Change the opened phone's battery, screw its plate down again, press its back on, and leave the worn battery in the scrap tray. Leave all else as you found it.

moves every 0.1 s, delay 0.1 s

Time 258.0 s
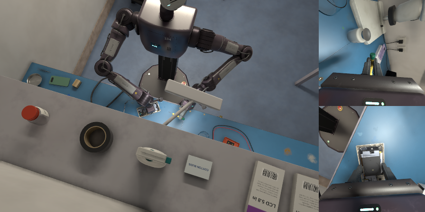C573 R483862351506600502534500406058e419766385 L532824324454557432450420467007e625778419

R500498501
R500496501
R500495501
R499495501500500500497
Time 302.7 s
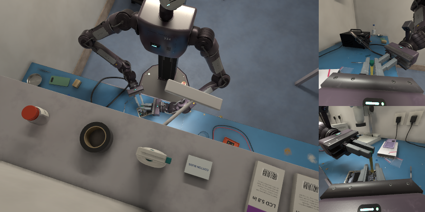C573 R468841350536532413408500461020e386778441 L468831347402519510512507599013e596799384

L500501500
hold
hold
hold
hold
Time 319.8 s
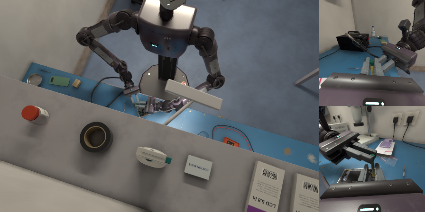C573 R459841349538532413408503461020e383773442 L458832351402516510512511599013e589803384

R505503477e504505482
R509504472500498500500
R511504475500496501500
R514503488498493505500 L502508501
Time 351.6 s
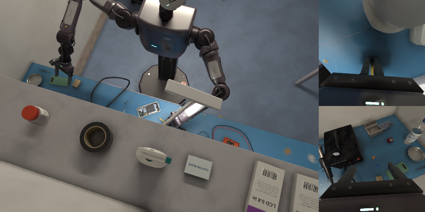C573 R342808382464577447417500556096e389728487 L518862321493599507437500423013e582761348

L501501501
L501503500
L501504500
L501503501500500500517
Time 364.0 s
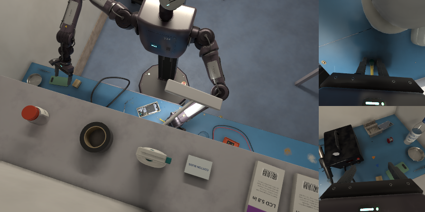C573 R342808382464577447417500556096e389728487 L518864321493600507437501423029e581761348

hold
hold
hold
hold
hold
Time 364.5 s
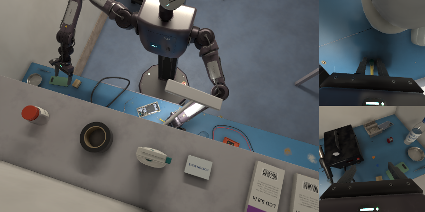C573 R342808382464577447417500556096e389728487 L518864321493600507437501423029e581761348

hold
hold
hold
hold
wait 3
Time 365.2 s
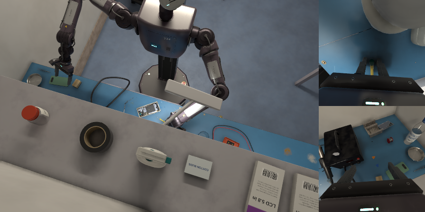C573 R342808382464577447417500556096e389728487 L518864321493600507437501423029e581761348

hold
hold
hold
hold
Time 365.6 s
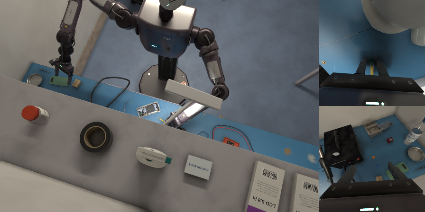C573 R342808382464577447417500556096e389728487 L518864321493600507437501423029e581761348

hold
hold
hold
hold
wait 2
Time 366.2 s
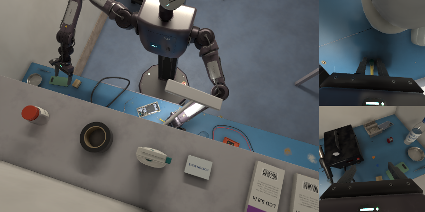C573 R342808382464577447417500556096e389728487 L518864321493600507437501423029e581761348

hold
hold
hold
hold
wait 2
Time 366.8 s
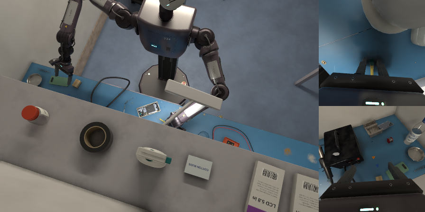C573 R342808382464577447417500556096e389728487 L518864321493600507437501423029e581761348

hold
hold
hold
hold
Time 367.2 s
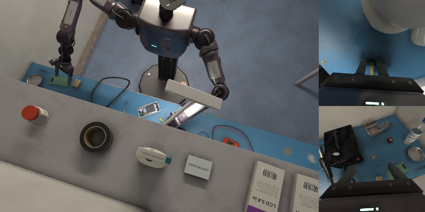C573 R342808382464577447417500556096e389728487 L518864321493600507437501423029e581761348

hold
hold
hold
hold
hold
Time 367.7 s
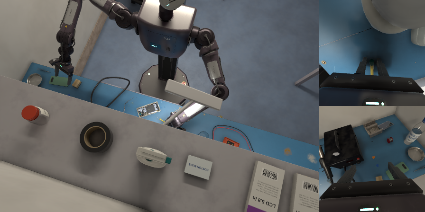C573 R342808382464577447417500556096e389728487 L518864321493600507437501423029e581761348

hold
hold
hold
hold
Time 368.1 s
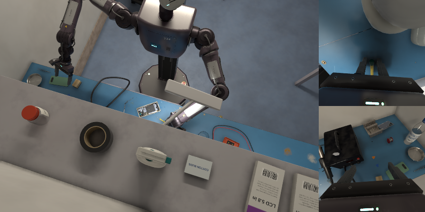C573 R342808382464577447417500556096e389728487 L518864321493600507437501423029e581761348

hold
hold
hold
hold
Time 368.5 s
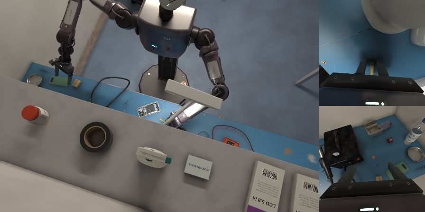C573 R342808382464577447417500556096e389728487 L518864321493600507437501423029e581761348

hold
hold
hold
hold
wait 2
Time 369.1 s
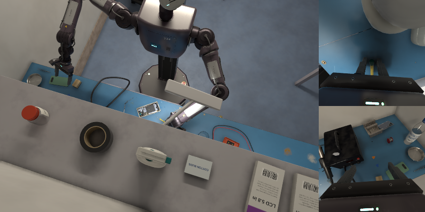C573 R342808382464577447417500556096e389728487 L518864321493600507437501423029e581761348

hold
hold
hold
hold
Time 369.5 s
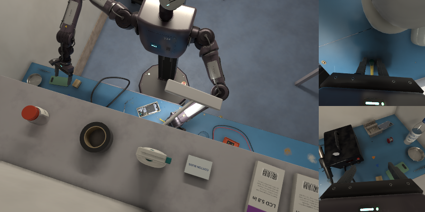C573 R342808382464577447417500556096e389728487 L518864321493600507437501423029e581761348

hold
hold
hold
hold
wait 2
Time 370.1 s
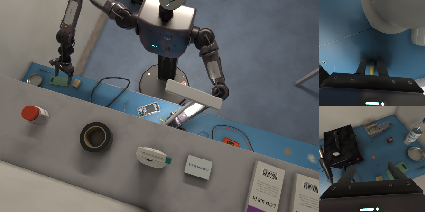C573 R342808382464577447417500556096e389728487 L518864321493600507437501423029e581761348

hold
hold
hold
hold
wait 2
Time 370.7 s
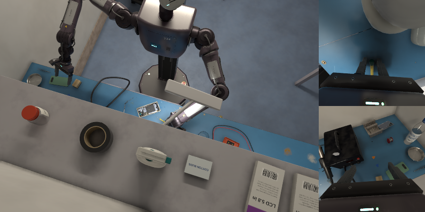C573 R342808382464577447417500556096e389728487 L518864321493600507437501423029e581761348

hold
hold
hold
hold
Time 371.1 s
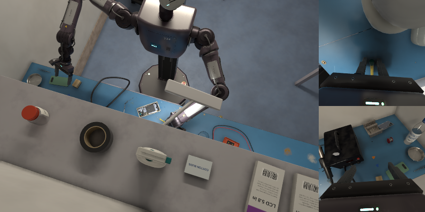C573 R342808382464577447417500556096e389728487 L518864321493600507437501423029e581761348

hold
hold
hold
hold
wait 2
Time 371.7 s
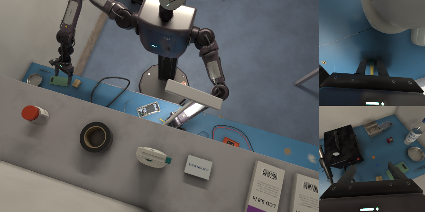C573 R342808382464577447417500556096e389728487 L518864321493600507437501423029e581761348

hold
hold
hold
hold
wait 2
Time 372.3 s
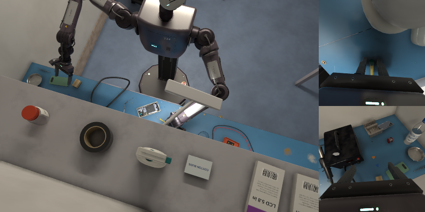C573 R342808382464577447417500556096e389728487 L518864321493600507437501423029e581761348

hold
hold
hold
hold
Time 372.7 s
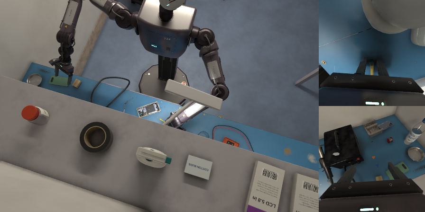C573 R342808382464577447417500556096e389728487 L518864321493600507437501423029e581761348

hold
hold
hold
hold
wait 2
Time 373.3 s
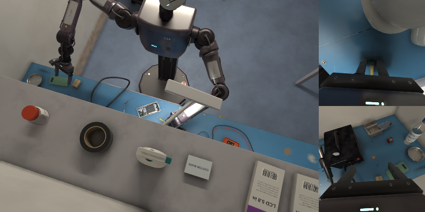C573 R342808382464577447417500556096e389728487 L518864321493600507437501423029e581761348

hold
hold
hold
hold
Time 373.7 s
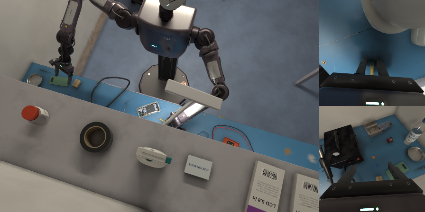C573 R342808382464577447417500556096e389728487 L518864321493600507437501423029e581761348

hold
hold
hold
hold
hold
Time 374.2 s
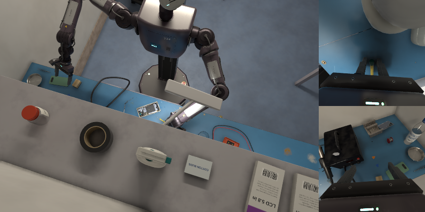C573 R342808382464577447417500556096e389728487 L518864321493600507437501423029e581761348

hold
hold
hold
hold
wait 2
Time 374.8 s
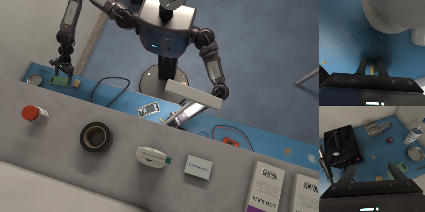C573 R342808382464577447417500556096e389728487 L518864321493600507437501423029e581761348

hold
hold
hold
hold
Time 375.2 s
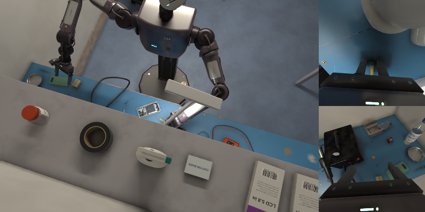C573 R342808382464577447417500556096e389728487 L518864321493600507437501423029e581761348

hold
hold
hold
hold
hold
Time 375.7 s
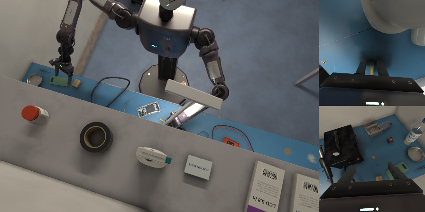C573 R342808382464577447417500556096e389728487 L518864321493600507437501423029e581761348

hold
hold
hold
hold
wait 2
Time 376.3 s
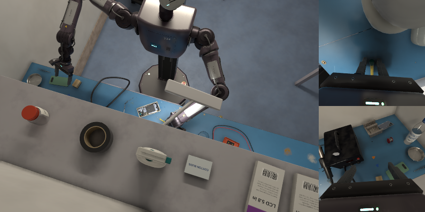C573 R342808382464577447417500556096e389728487 L518864321493600507437501423029e581761348

hold
hold
hold
hold
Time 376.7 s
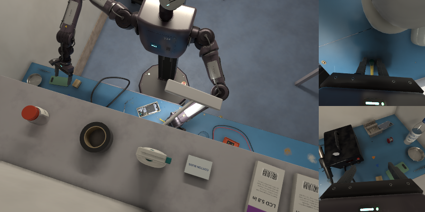C573 R342808382464577447417500556096e389728487 L518864321493600507437501423029e581761348

hold
hold
hold
hold
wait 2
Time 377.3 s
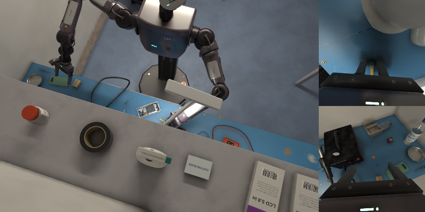C573 R342808382464577447417500556096e389728487 L518864321493600507437501423029e581761348

hold
hold
hold
hold
hold
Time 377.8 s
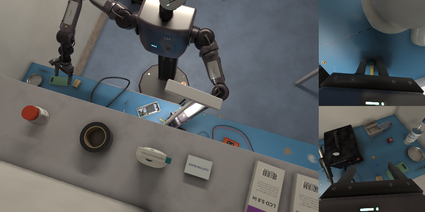C573 R342808382464577447417500556096e389728487 L518864321493600507437501423029e581761348

hold
hold
hold
hold
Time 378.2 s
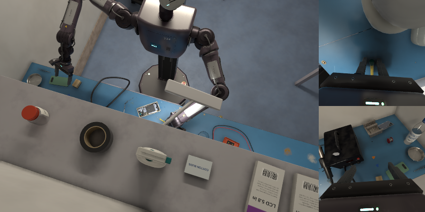C573 R342808382464577447417500556096e389728487 L518864321493600507437501423029e581761348

hold
hold
hold
hold
